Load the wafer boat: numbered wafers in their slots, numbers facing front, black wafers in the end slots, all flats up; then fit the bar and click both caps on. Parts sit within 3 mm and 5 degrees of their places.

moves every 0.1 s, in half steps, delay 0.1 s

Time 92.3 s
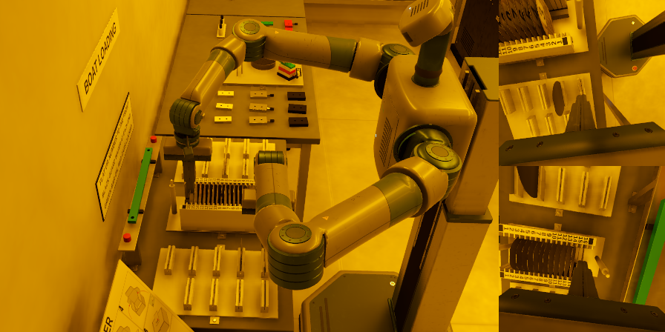C540 R466779551500600500400500502000e508694623 L521780500500600500600500498000e531697417

R503500501500500500507
hold
hold
L503496501
R501494502 L503476503
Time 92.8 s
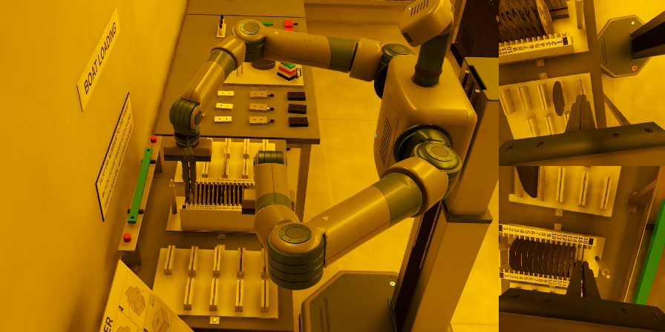C540 R466780551500600500400500502003e508694623 L521780500500600500600500498000e531697417

R501490502 L503452503
R503474501 L502426504
R503456503 L502410508
R506438508 L497400523
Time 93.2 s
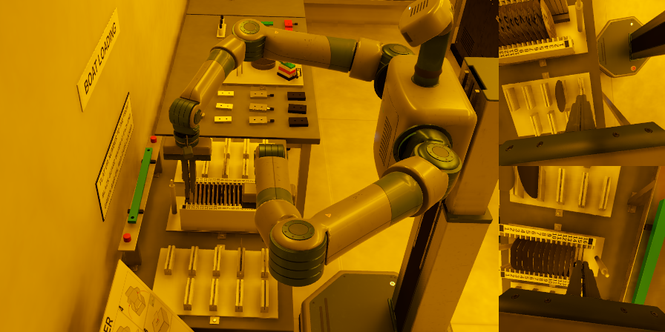C540 R466778550500600500400500502004e508693623 L521774500500600500600500498000e532693417

R512432521 L492398541e483434539
R523444546 L484414567e466436564
R537464576500500500515 L479434589
R547486597 L476460606
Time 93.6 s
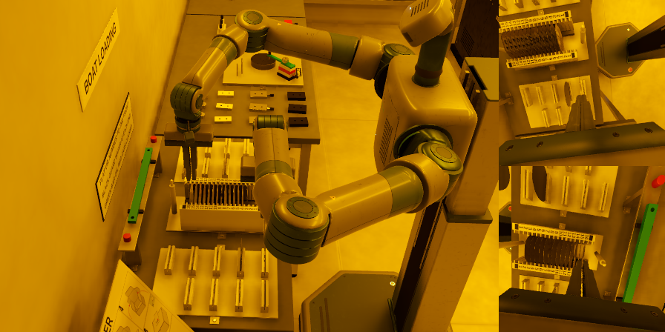C540 R468767554500600500400500501004e510687627 L519756506500600500600500498000e530682423

R553498606e535490605 L475480613
R556504608 L476492616501500502500
R556504608 L478498616
R556506608 L487502616
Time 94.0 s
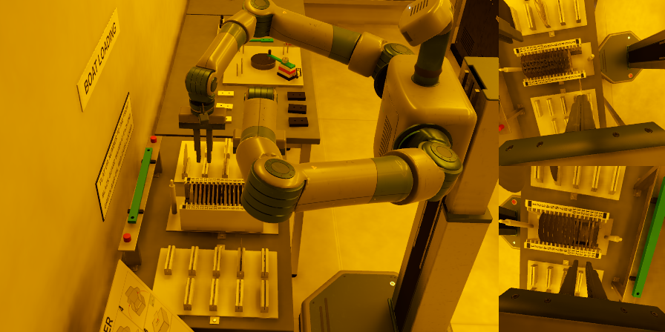C540 R476766572499600500400499502019e516685647 L514751526500600500600500498000e519677442

R554508607 L493510611501500502500e462500614
R549514597 L500532590
R542520582e546510571 L500550564500500504500
R533528558 L502556532
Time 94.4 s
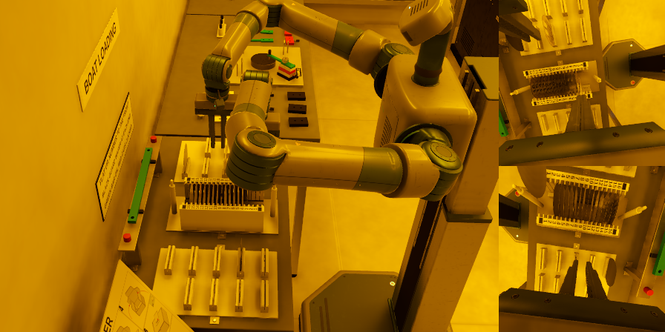C540 R486768592499600500400499502019e525686666 L512753546499600499600501498000e512677462

R520528535 L501548513
R512524517 L503534501
R505516506 L504520498
R504508500 L502508499
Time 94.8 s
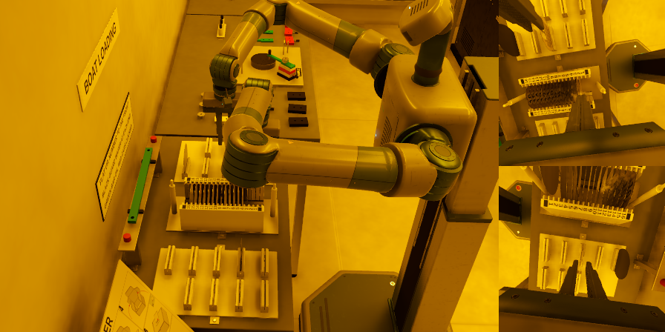C540 R490773600500600500400500502019e530688673 L512763550498600499600502498000e509682467

hold
hold
hold
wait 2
R501498497 L503500497
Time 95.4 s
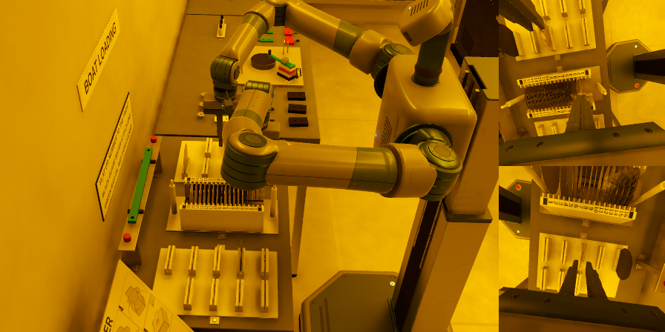C540 R490774600500600500400500502019e530689673 L512764550498600500600502498000e509683467

R500498496 L501500493
hold
L502498495
hold
hold
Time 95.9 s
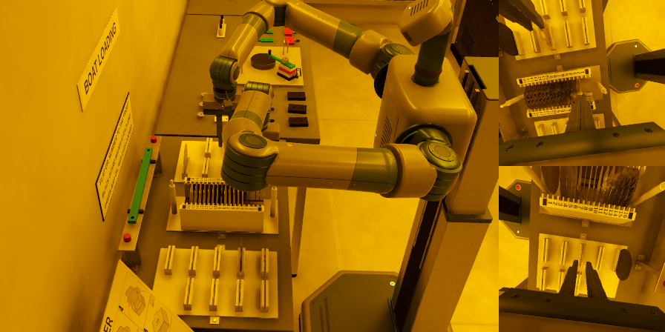C540 R490774600500600500400500502019e530689673 L511764550498600500600502498000e509683466

hold
R504514498 L502524499
R504530498 L502552499
R502534499 L501568497
R499526498500500500492 L499564498
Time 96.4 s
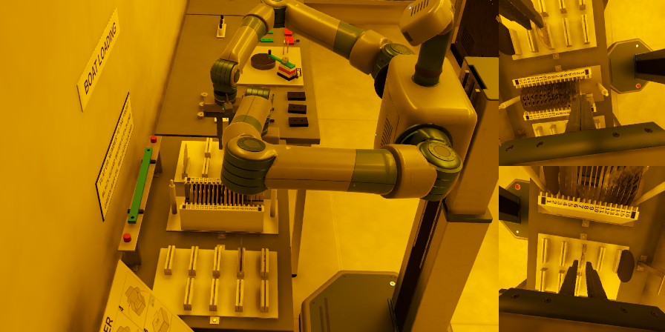C540 R490778600500600500400500502019e530691673 L512770550498600500600502498000e508686467

R502514499 L499550498501500497500e495534502
L501536497500500496500e496524502
L502518499
L504508498
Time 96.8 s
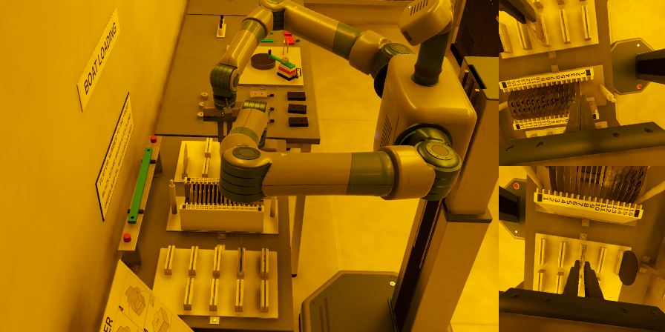C540 R490780600500600500400500502011e529693673 L511779550500600500600500498000e507692467

hold
R501498497500500500489
hold
L501502497
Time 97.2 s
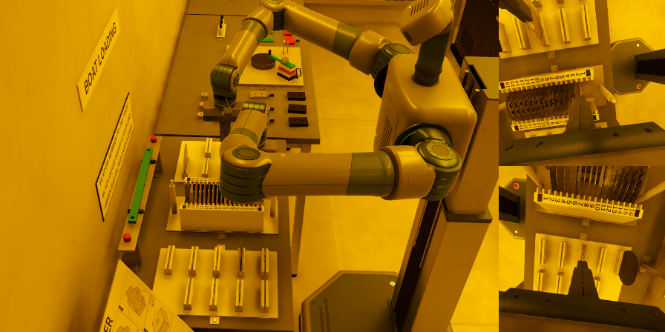C540 R490781600500600500400500502000e529693673 L511779550500600500600500498000e507693467

hold
L501502497500500500510
L504502498500500500507
hold
hold
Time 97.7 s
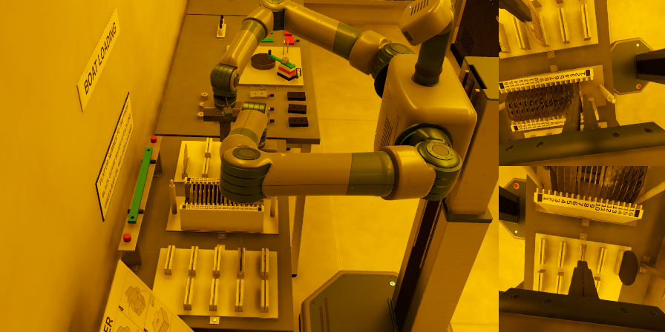C540 R490780600500600500400500502000e529693672 L511779550500600499600500498004e507693467

R502494499
R504474498 L501496497
R504448498 L501490497
R505420496e505460498 L502472499
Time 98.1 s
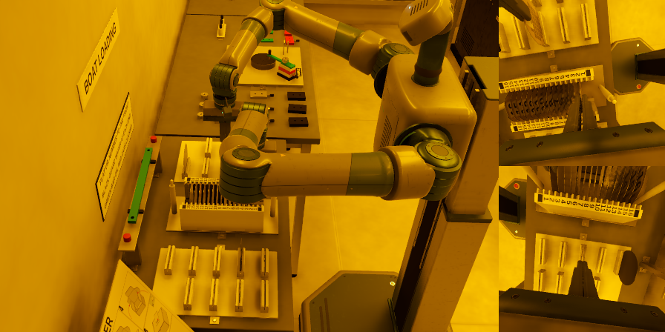C540 R490779600500600500400500502000e529692673 L511780550500600500600500498004e507693467

R507402490e506448493 L503452497
R518394476e501442484 L502436486
R533396456e498440477 L499430470
R550416431 L493446437
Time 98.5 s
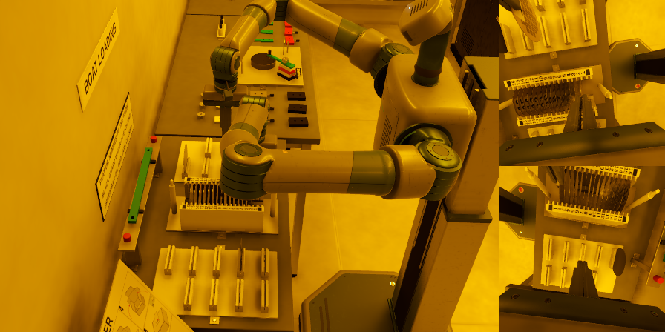C540 R491764599500600500400500502000e531683672 L511773549500600500600500498004e508688466

R563440412 L487468405502500499515
R571468401 L484490380
R573486396501500502500 L484502369e547508377
R572496392 L485508366
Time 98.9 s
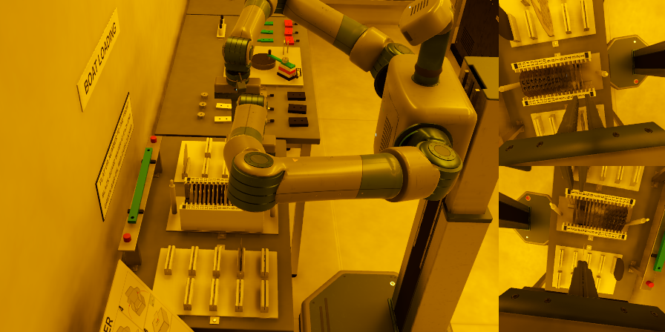C540 R501751585500600500400500502000e528675664 L509766535500600501600500498019e513685450

R566498390e458476407 L485508371498500501500
R551500386e456480395 L485514381
R536508387e458488389 L488520398
R519528403498500501500 L492528425
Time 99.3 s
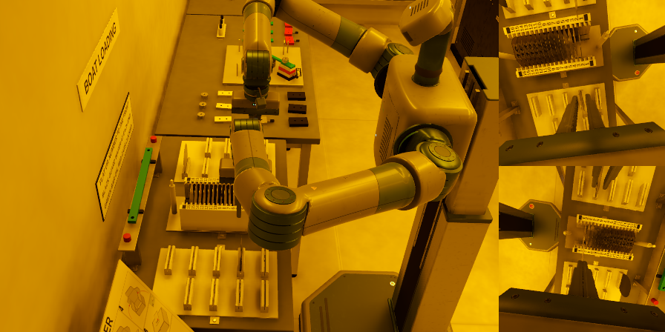C540 R513751565499600501400499502000e521670648 L506768511500600501600500498019e524687429

R507550429 L494532452
R501556460 L498528477
R501552484498500501500 L499518494
R501536497
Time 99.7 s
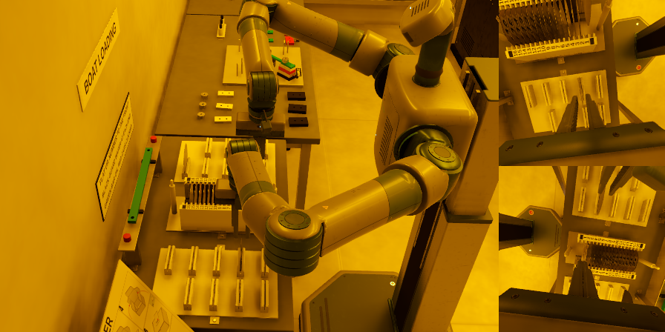C540 R515759550498600501400498502000e514673633 L505773500500600500600500498019e529692420

R503522501499500503500
hold
R503502501
hold
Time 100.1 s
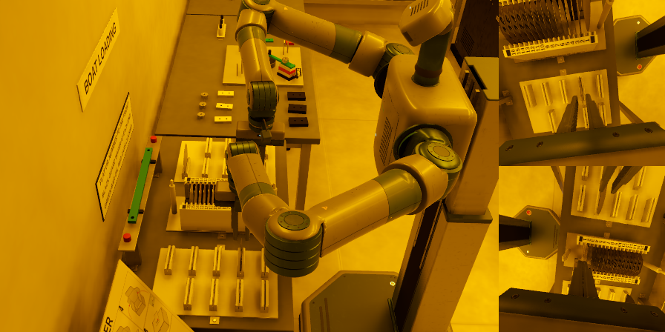C540 R515764549497600500400497502000e513676631 L504774500500600500600500498019e530692420

hold
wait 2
R502498504 L503498503
R502500505 L502498505
hold
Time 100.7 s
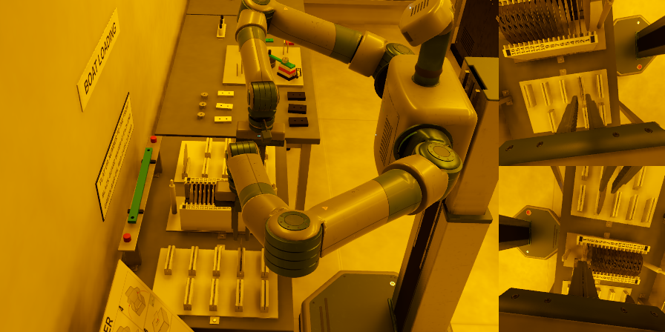C540 R515764549497600500400497502000e513676632 L505774500500600500600500498019e529692420

hold
hold
hold
R503524501 L503516501
R501550502 L503532501
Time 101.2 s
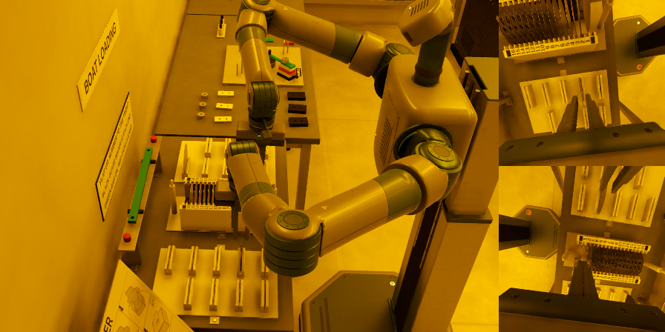C540 R515764550497600500400497502000e513676632 L504774500500600500600500498019e529692420

R501568502 L501536502
R499564503e489540496 L501526502500500500492
R501552502499500498500
R501536502500500496500 L503504503
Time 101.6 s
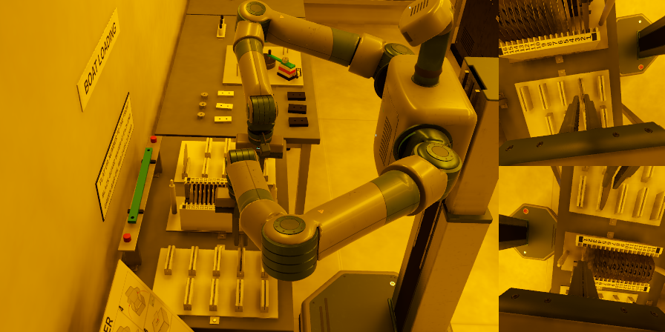C540 R514776550498600500400498502000e511683631 L504780500500600500600500498011e528696421

R503520501500500496500
hold
hold
L503498501500500500489
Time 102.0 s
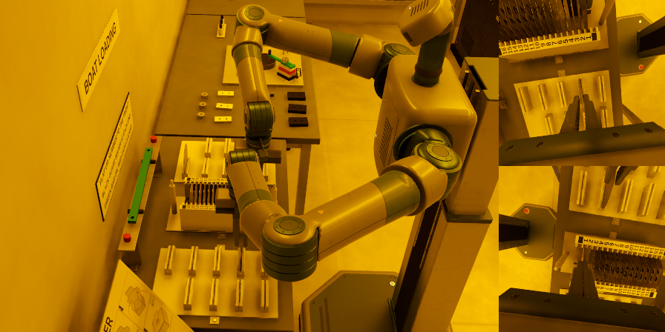C540 R514779550500600500400500502000e511686630 L504781500500600500600500498011e528696421

hold
R503502503499500498510
R503502503499500498507
L503494501
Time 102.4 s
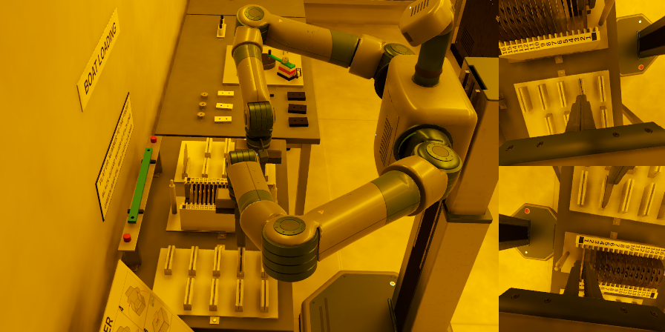C540 R515780550500600500400500502008e511686630 L505781500500600500600500498000e528696421

R501496502 L501474502
R501490502 L501448502
R503474501 L500420504e505452502
R501456502 L497402508
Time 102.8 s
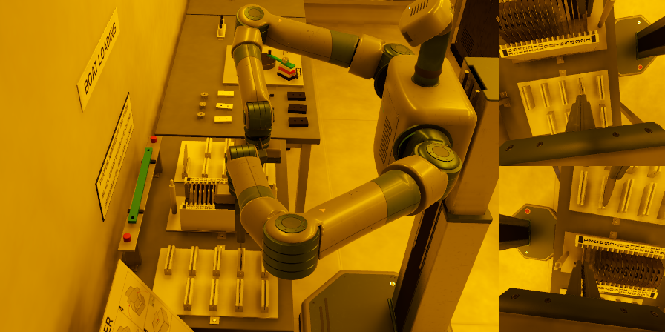C540 R514779550500600500400500502004e511686631 L504775500500600500600500498000e529694421

R496438506 L482392519
R487432515 L463396535
R467444533 L441416553
R444462556500500500515e519484551 L423442568
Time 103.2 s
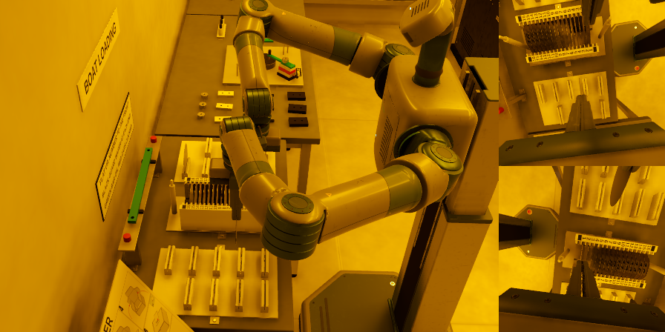C540 R513768551500600500400500502004e512681633 L500757504500600500600500498000e529684423

R426482573 L411468580
R416494580 L406486583e446490599
R414502581 L407496584500500500500
R414504581 L406498583
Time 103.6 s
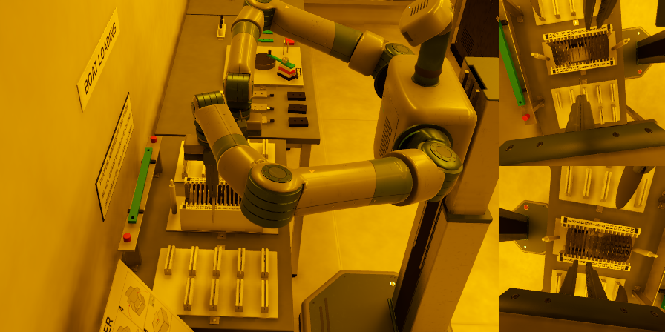C540 R499765564501600500400501502019e516679643 L483751518501600500600499498000e520680439

R416504580 L409500585
R416504580e514518540 L415500589
R414504581e512514532 L434502601501500502500
R414504581 L457508608
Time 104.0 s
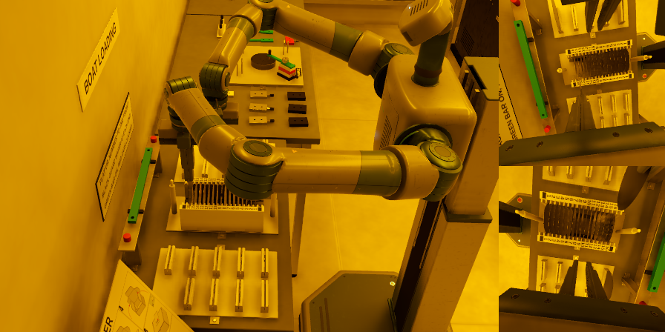C540 R483766578501600500400501502019e519683653 L467751534502600500600498498000e511681458

R413504579 L480530595501500502500
R415506578 L495550571e483532574
R422512571 L500558539500500500500e490532544
R434518559 L501552517
